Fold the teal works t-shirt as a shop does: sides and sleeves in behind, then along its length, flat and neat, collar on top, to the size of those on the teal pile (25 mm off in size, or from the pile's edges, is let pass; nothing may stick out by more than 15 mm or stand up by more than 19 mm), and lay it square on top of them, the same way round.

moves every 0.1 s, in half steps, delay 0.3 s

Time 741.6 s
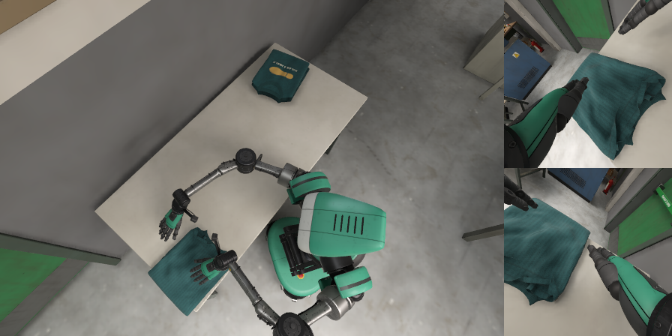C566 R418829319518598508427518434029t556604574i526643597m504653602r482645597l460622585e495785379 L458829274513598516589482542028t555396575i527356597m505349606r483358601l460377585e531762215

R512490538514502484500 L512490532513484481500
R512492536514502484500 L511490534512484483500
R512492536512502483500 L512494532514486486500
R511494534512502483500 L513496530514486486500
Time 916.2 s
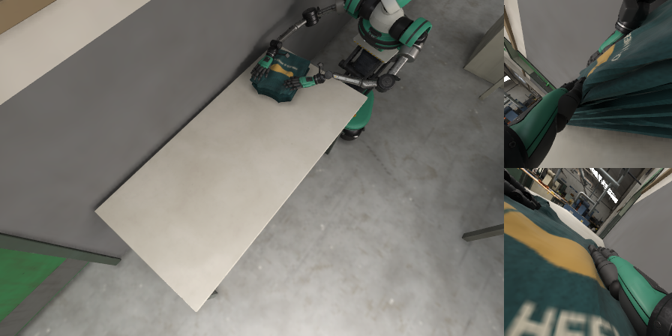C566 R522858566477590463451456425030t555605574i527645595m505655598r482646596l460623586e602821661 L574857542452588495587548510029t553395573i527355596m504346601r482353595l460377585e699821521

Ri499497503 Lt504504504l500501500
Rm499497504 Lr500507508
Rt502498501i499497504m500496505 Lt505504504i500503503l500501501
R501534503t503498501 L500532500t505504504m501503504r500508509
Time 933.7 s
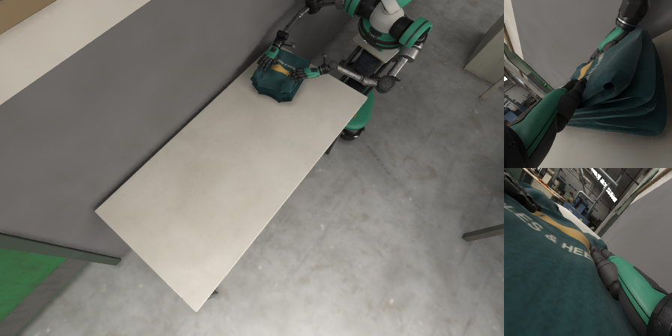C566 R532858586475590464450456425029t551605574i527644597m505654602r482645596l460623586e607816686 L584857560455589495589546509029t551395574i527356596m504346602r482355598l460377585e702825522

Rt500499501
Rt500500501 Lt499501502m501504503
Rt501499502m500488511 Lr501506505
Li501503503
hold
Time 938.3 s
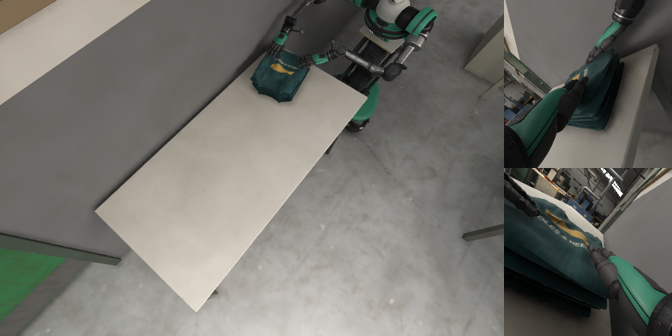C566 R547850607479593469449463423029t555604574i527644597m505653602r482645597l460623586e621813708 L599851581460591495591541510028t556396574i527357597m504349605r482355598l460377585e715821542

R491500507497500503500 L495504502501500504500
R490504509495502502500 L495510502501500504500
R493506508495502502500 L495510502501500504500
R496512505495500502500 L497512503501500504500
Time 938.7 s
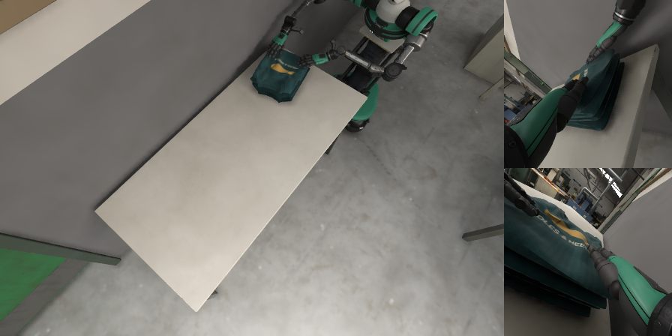C566 R546850608478592468449461423029t555604574i527644597m505653602r482645597l460623586e621813708 L598851581458591495590542510028t556396574i527357597m504349605r482355598l460377585e715821543

R499516502 L497512501
R500512500 L499508502499500502500
hold
hold
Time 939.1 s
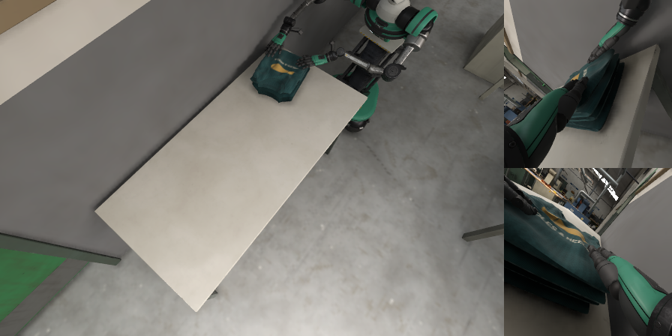C566 R545853609477591465450458425029t555604574i527644597m505653602r482645597l460623586e622814709 L597853582456590495589544510028t556396574i527357597m504349605r482355598l460377585e715823544

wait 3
R500498500 L500498500
hold
hold
R502498501
hold
hold
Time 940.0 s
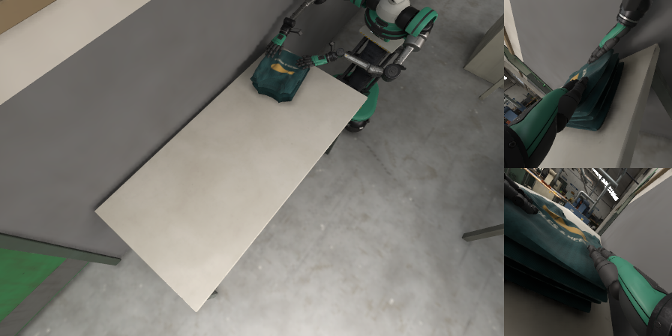C566 R545853609477591465450458425029t555604574i527644597m505653602r482645597l460623586e622814709 L597853582456589495589545510028t556396574i527357597m504349605r482355598l460377585e715824544

R500502500 L500502500
R500508500 L502508501
R500512500 L502512501
R502514501 L501514498
R502514501 L500514500
R502514501 L502514501m500497496
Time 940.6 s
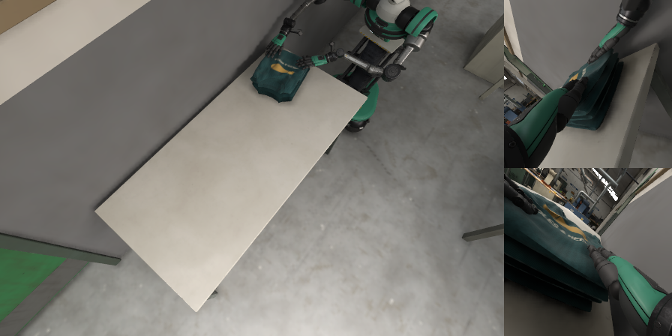C566 R545855609477591465450458425029t555604574i527644597m505653602r482645597l460623586e622814709 L597855582455589495589545510028t556396574i527357597m504349605r482355598l460377585e716824545

R500514500 L502514501m500497495
R500514500 L500514500m500497495
R499514502r500499501 L500516500t500500501i499500500m500498496
R499516502i500499501m500498503 L501516498i499501501m500498495
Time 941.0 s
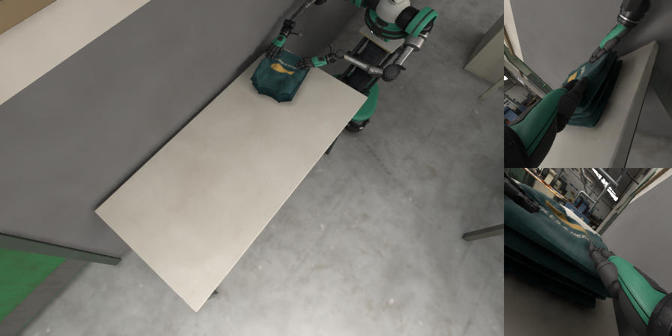C566 R545857609477590464450457425030t555604574i527644596m505654600r482646597l460623586e622815708 L597857582455589495588546510029t556396574i527356596m504347603r482355597l460377585e716826545

R500518500 L501518498m501498495l500501501
R500518500i500498502m499497505 L501518498t498500501i500502503m501498495
R501520503i500497503m499496505 L500520500t499500501m501498494r501503503l500502502
R501522503t501499501r500499501 L501520498i500504505m501497494r501503504
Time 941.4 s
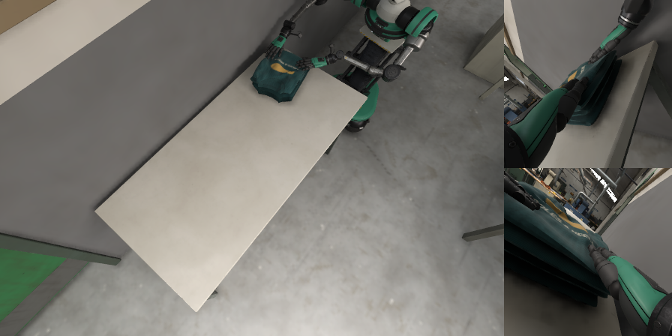C566 R545858609476590463450456425031t555605574i527645595m505656599r482645597l460623586e622816708 L597858582454588495588547509032t556396574i527354594m504344599r482353595l460376584e717827546

R499524502t501499502i500497504 L501522498m501498494r501504505l500503503
R499524502i500497504m499495506r501498502 L499522497t501501501m500501501r501505506
R499526502i500496505m499494507 L499524497i500506506m500503505l500503504
R499526502t502498502 Li500506507m500503506r501506507l500504504
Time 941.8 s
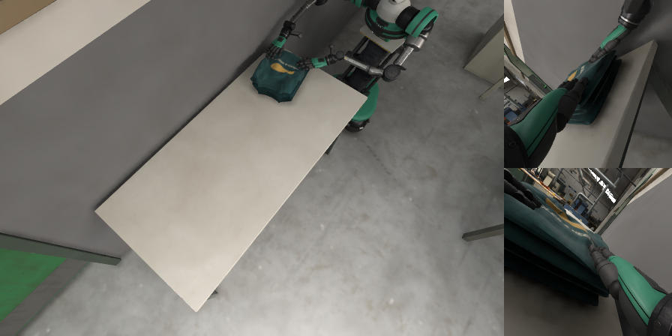C566 R545858609476590463450455426031t555605573i527645595m504656599r482645597l460623586e623817708 L598859582453588494588547509033t555396574i527354594m505341594r482353594l460376583e717827546

R499528502t501498503m500493507 L501526498i500507508m500502504l500504505
Ri500496505m500493508 Lm500504505r501507508
Ri500495505 L501528498i500508508m499504506l500504505
R499530504t502498503m500493508 Li500508509m499504506r502507508l500505505
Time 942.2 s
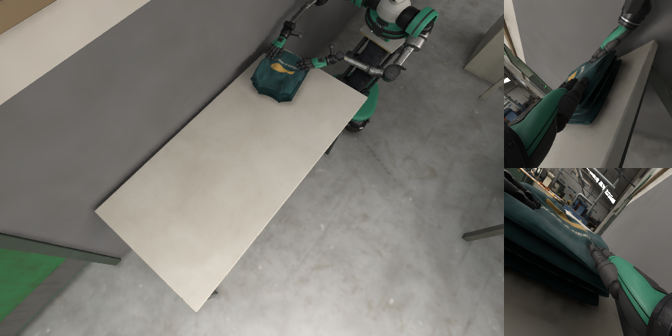C566 R545858609475589462450455426030t556605573i527645595m504655600r483645597l460623586e623817708 L597859582452588494587548509032t556396574i527354594m505343598r482353595l460376583e717828546

Ri500495505 Li500508509m499505506r502508508l500505505
Rt503497502m500492508 L501530498i500509509m500503504r502508508l500505505
Rt502498503r500499501 Lt500501501i500509509r502508508
R501532503t501498502 Li500509509m500505505
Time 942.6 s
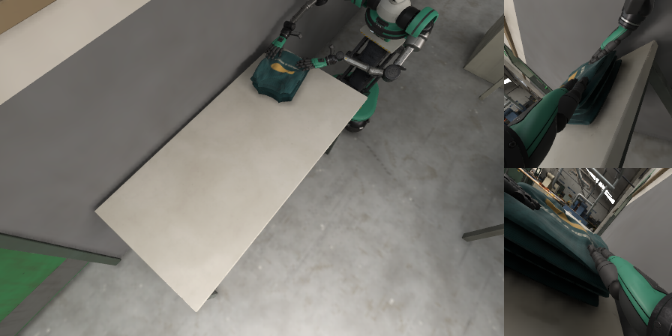C566 R545858609475589462450454426031t557604574i526644596m504655601r483645597l460623586e623817708 L597859582451587494587549509031t556396574i527355595m504345600r482354596l460377584e717828546

R501532503m499492508 Lm500503503r502508508
Rt501498502r500500501 Lt500501501i500509510m500504503r502508509
Rt500498503i501495506m500491509 Lm500505505l501504505
Rt498499503 L503530499m500506506
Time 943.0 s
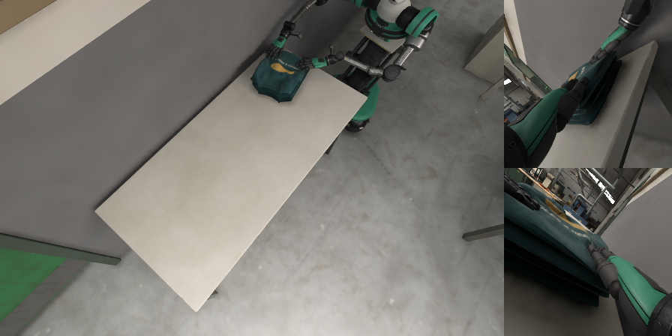C566 R545858609475589462450454426031t557603574i526644596m504654601r482645597l460623586e623817708 L597859582451587494587549509031t556396574i527356595m504345601r482355596l460377585e717828546

Li500510510
L501530498
Rm499491509 Lt500500501
Li500510510m500505506r502508508
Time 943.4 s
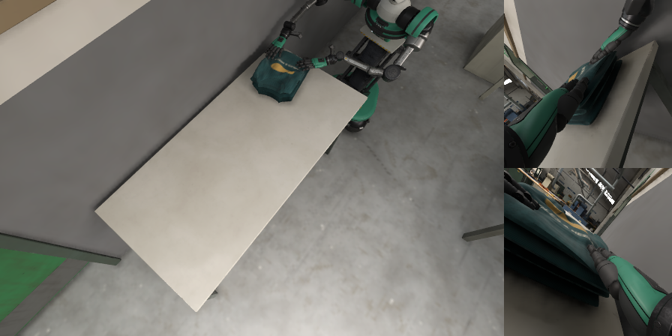C566 R545858609475589461450454427030t555604575i527644597m505654601r482645597l460623586e623817708 L597858582451587494586549509030t556397575i527356596m504346601r482355597l460377585e717828546

Lr502508508
Rm499491510
Lt499500500
hold
hold
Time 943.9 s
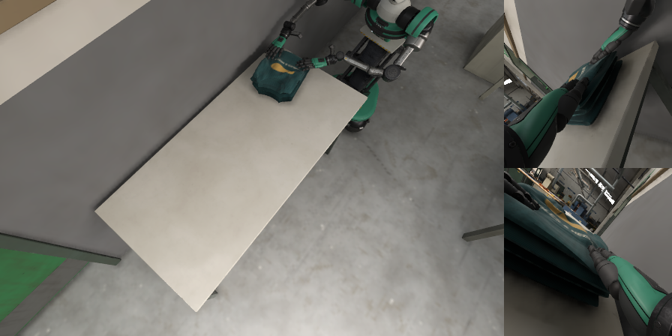C566 R545858609475589461450454426030t555604575i527644597m504654601r482645598l460623586e623817708 L597858582451587494586550509030t556397575i527356597m504347602r482355598l460378586e717828546

Rt502498502r500499500 L501530498t499499500l500503503
Lm499505505
Rr500498500
hold
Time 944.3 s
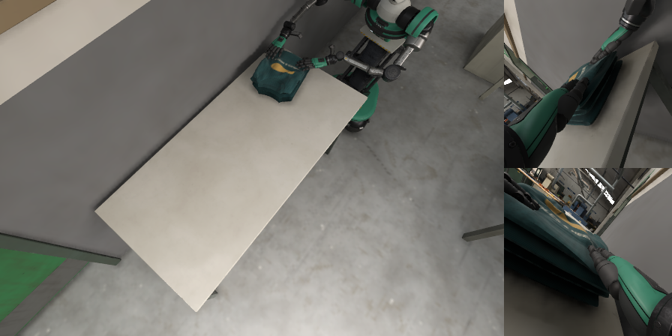C566 R545858609475589461450454427030t555604575i527643597m504654602r482645598l460623586e623817708 L597858582451587494586550509030t556397575i527356597m504347602r482355598l460378586e717828546

Rr500499501
L503532499
Lr502507507l500503502
Rm499490509r500499502 Lt500500499m500504505
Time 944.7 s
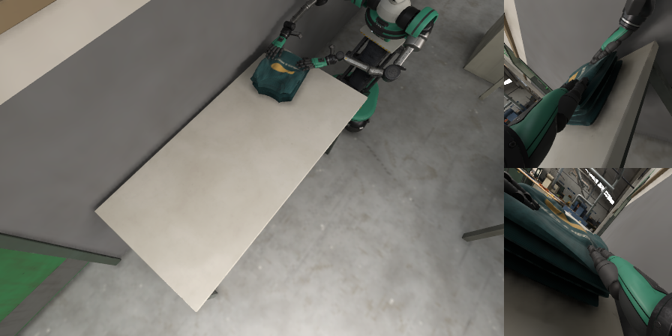C566 R545858609475589461450454427030t555604575i527643597m504654602r482644597l460623586e623817708 L597858582451587494586549509029t555396575i527357597m504347602r482355598l460378586e717828546

Rt502499501
Ri500495504
Ll501503504
Rm499491510 Lt500500501
Rr501500501 Ll501502504
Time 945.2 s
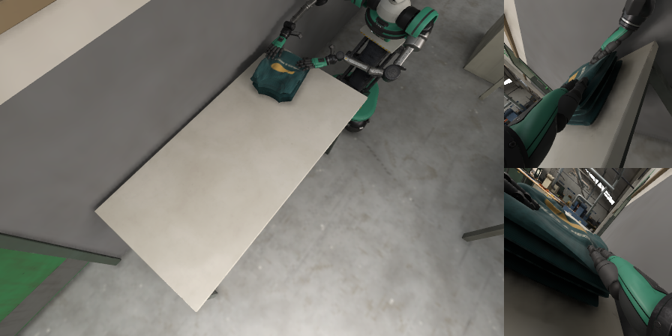C566 R545858609475589461450454427030t556604574i527643597m504653602r482644598l460623586e623817708 L597858582451587494586549509029t556396574i527356597m504346602r482355597l460378585e717828546

Ri500495505 Ll500502503
Rm499490510
Rt500498502i500495506r500499501
Lt501500500l500503503
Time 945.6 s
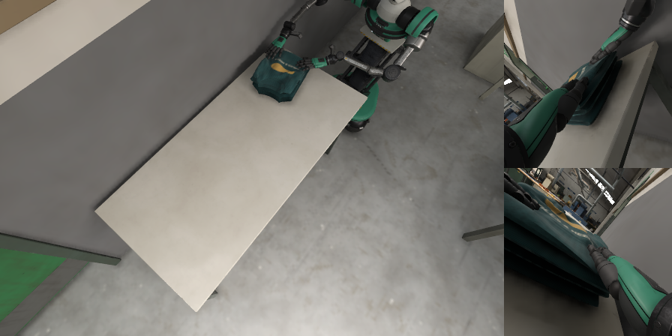C566 R545858609475589461450454427029t556604574i527643596m504654602r482645597l460623586e623817708 L597858582451587494586549509030t556396574i527356597m504346602r482355597l460377586e717828546

Ri500496506r500499500
Rt502498502i500496505 Li499510510
Rr500500499 Lt497499500l500500499
Lr502506507l500503501
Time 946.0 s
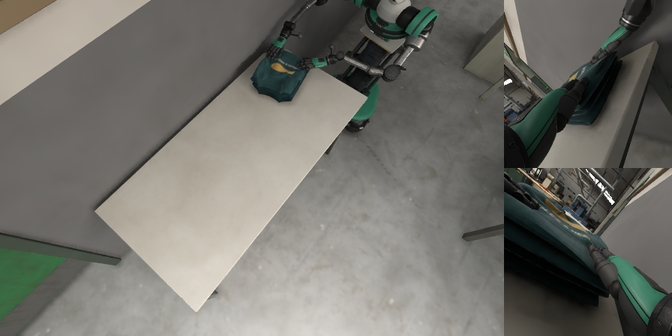C566 R545858609475589461450454427029t554604574i527643597m504653602r483645598l460623586e623817708 L597858582451587493586550509030t557396574i527357597m504347602r483356598l460379587e717828546

Lt499500500l500500497
hold
Ri500496504r500499501 Li500510510l500500498
Lr502507507l500501500
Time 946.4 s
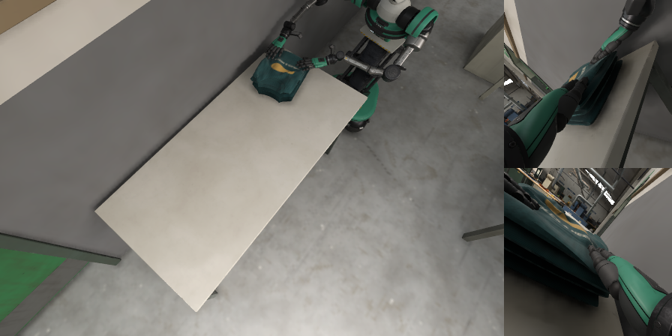C566 R545858609475589461450454427030t555604574i527643597m504653602r482645597l460623586e623817708 L597858582451587494586550509029t555396574i527357597m504347602r482355598l460378586e717828547

Rt502498502 L499530497l500501501
Ri500496504r500500501 Lt500500501
R499522502t501499502 L499520497503500486500m499505505r502507507l500500502
R500506500510500495500t500499502 L499502496504500484500l500501502
R498490499510502495500r500499502 L499484496502500484500l500501503
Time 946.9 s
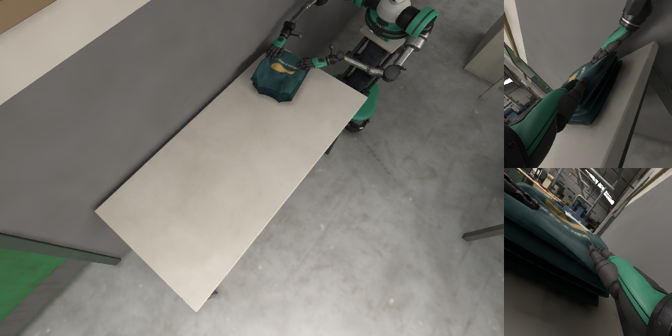C566 R545858609475589461450454427030t555604574i527643597m504653602r482645597l460623586e623817708 L597858582451587494586550509030t556396574i527356597m504346602r482355597l460378583e717828547

R499474497t499500501i500497503 L500470494502500484500t501500500l500502503
R499460497508502496500m500493506r500499500 L500458494503498486500i499506505m500502501r501503503l500501502
R499450496508502496500t500501499i500501499m499496503 L499450496502498488500i499502501m500498498r499500500l500499499
R496448492507502498500t500501498i500503497m500501499 L499448496502496490500i499497497m501496496r498495495e480462491
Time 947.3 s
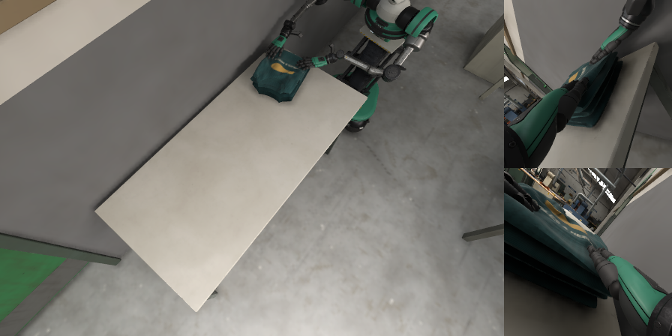C566 R545856609476590464449457426027t555603576i527641600m504650606r482645598l460623586e622815709 L598855582455589495589545510026t556396575i527361602m504350605r484359602l460378586e716825545

R494450487505502498500t502500498i500504497m500506494r500499500 L497448490501490492500t499499500i500493493r498494494
R488454479506502496500m501507493r500503496 L494450481501488492500i500492493m500498498
R483454470506502494500t501500500i500501499m501506494 L492452474501486492500i501494494m500499499
R481454465508502495500 L488452468501486492500t498499500
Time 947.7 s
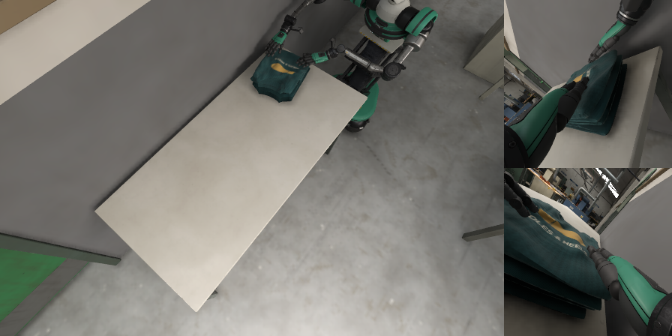C566 R545846608477592468447461424025t555604575i527642599m504646609r483642602l460623586e620813707 L598845581462593495592538513026t557397575i526364604m504348604r483358601l460378586e712818543

R479454465508502496500i500500499m500502498 L486454467501486492500t501500500
R478454467506502496500 L486452467501486492500t500500499
R480454467506502496500 L486454469503486491500t501500500
R479454469508502496500t499500500 L486454467503486491500t499500500e479460505
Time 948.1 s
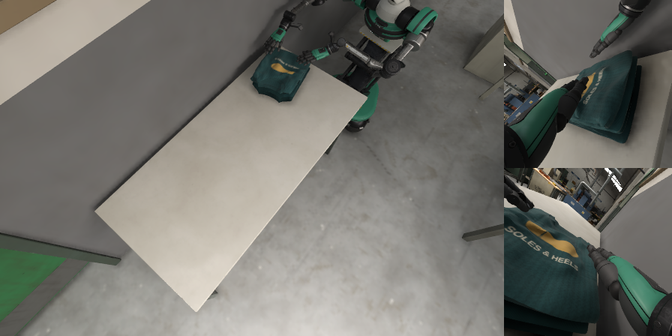C566 R541836602480594474445467423030t556604575i527643597m504653602r483642602l460623586e616812696 L596834575469595492592532522029t555396574i527357597m504347602r482355598l460378585e707812543

R480454472508502496500 L486454467503488492500
R480456472508500496500 L486456467501488492500
R480458472506500496500 L486460469501488492500
R480458474506500496500 L486460469502488494500t501500500
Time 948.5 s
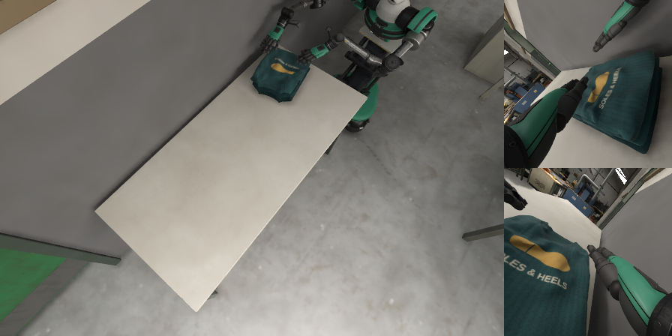C566 R537826595483596479443473423030t556604575i527643596m504653602r483642601l460623586e612807684 L593825568476597492591526532029t555396574i527356597m504347602r482355598l460378585e703804544

R481460476506500496500 L486462469502488494500
R481462476506500496500 L487464470502488494500
R482466479505502498500 L487466472502490494500
R484470479505502498500 L489472473500490494500
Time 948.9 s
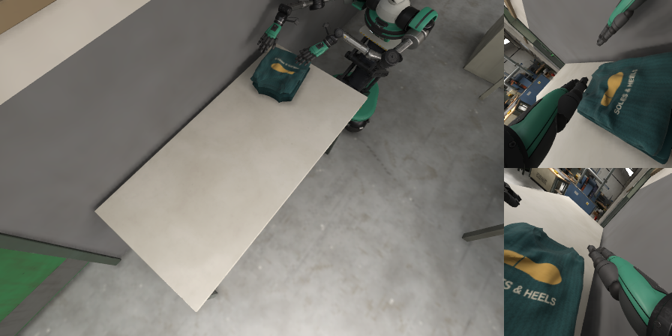C566 R533817589487598483442479421030t555604575i527644596m504653602r483642601l460623586e610800671 L591816561482598491589520540029t556396574i527356597m504347602r482355598l460378585e698797547

R485472482505500498500 L489474477500492494500
R490478488 L491480484501494496500
R496490494502500501500
hold
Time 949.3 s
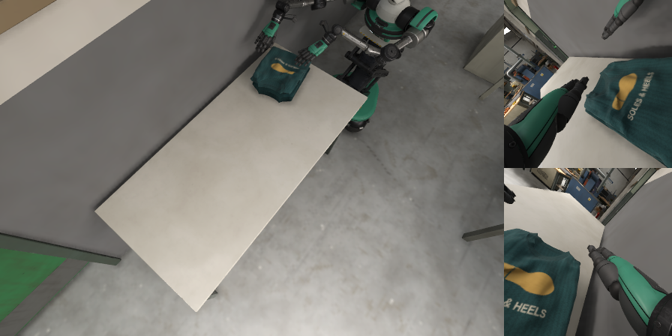C566 R530810585490599487441484421030t555604575i527644596m504653602r483642601l460623586e610790659 L588809555488599491587515547029t556396574i527356597m504347602r482355598l460378585e694791551

hold
hold
hold
L494514498498498506500
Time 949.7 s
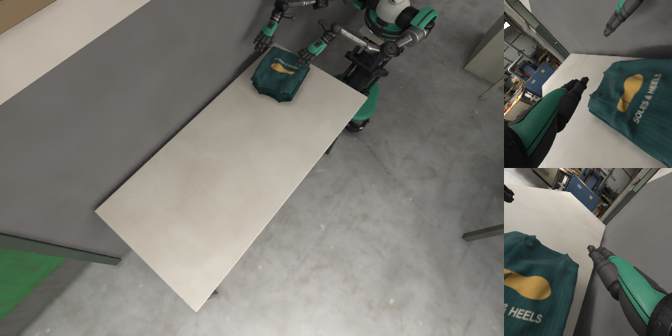C566 R529808584490599488441485420030t555604575i527644596m504653602r483642601l460623586e611788657 L587808554489599492586514549029t556396574i527356597m504347602r482355598l460378585e694790552

L489530496495496509500
L484540496495494509500
L484540496494494511500
L482542498494494511500
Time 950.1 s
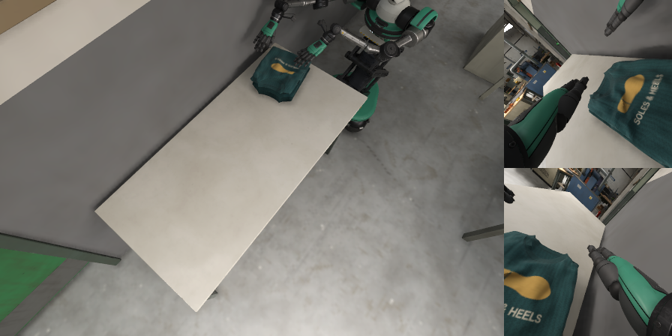C566 R529808584490599488441485421030t555604575i527644596m504653602r483642601l460623586e611788657 L586811553486598490585517550029t556396574i527356597m504347602r482355598l460378585e694792552

L482542496493494512500e501518503
L482544496493492512500e502510501
L482546496493492512500e499506502
L480548497494494511500e495504507
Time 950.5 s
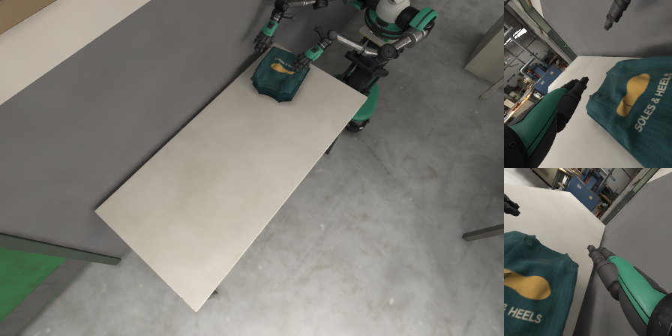C566 R528808584490599488441485421030t555604575i527644596m504653602r483642601l460623586e611788657 L582819552479597485581526553029t556396574i527356597m504347602r482355598l460378585e694796553

L477548494494494511500e491498514
L475550493494494511500e486496521
L475550493495494509500e483502530
L474550495495494507500e482514538
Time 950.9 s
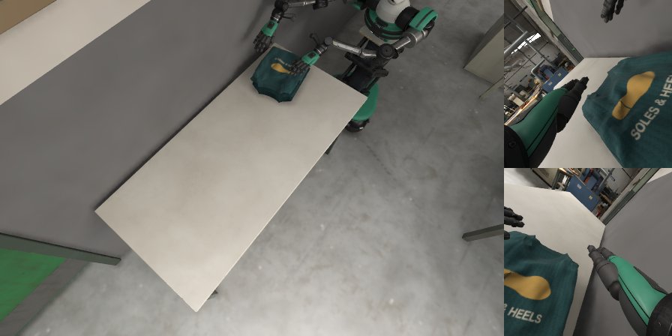C566 R528808584490599488441485421030t555604575i527644596m504653602r483642601l460623586e611788657 L577830551472594479576535555029t556396574i527356597m504347602r482355598l460378585e693797554

L477548494495494507500e483520543
L482546496495496509500
L488538498495496509500
Rr500499500 L494536500
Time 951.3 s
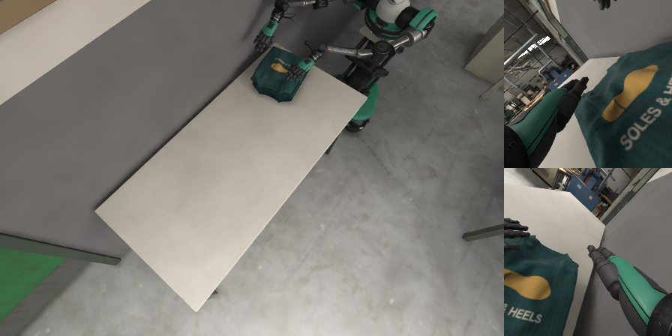C566 R529809584490599488441485421030t555604575i527644596m504653602r483642601l460623586e611788657 L572840549468591474571541557029t556396574i527356597m504347602r482355598l460378585e689799562

Rr499503496 L498532499497498501500
L500530500
L500526500
L502522501
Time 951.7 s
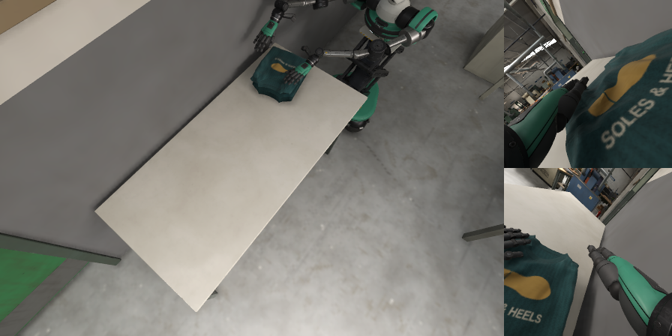C566 R529808584490599488441485421030t555604575i527644596m504653602r483640603l460623586e611788657 L570848549466589471568545558029t556396574i527356597m504347602r482355598l460378585e688803568

Rr500503496 L502516501499500502500
L500508500
L500504500
hold
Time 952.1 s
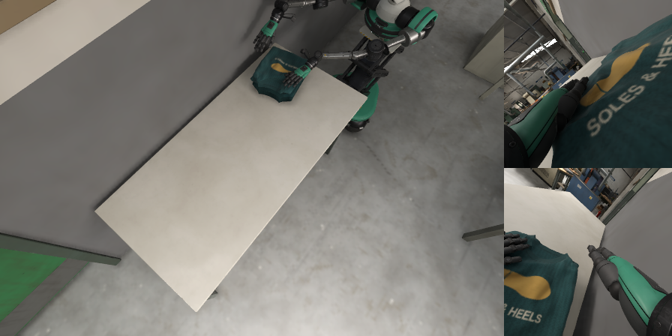C566 R529808584490599488441485421030t555604575i527644596m504653602r482642601l460623586e611788657 L570853549465589471568545558029t556396574i527356597m504347602r482355598l460378585e687805570

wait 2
L500502500
L500506500
L502512501
L502514501
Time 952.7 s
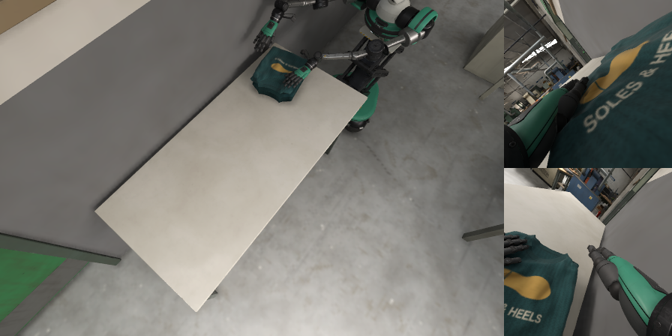C566 R529808584490599488441485421030t555604575i527644596m504653602r483642601l460623586e611788657 L570854549465589471568546558029t556396574i527356597m504347602r482355598l460378585e687805571

L500514500
L500514500
L500516500
L502518501i499501501
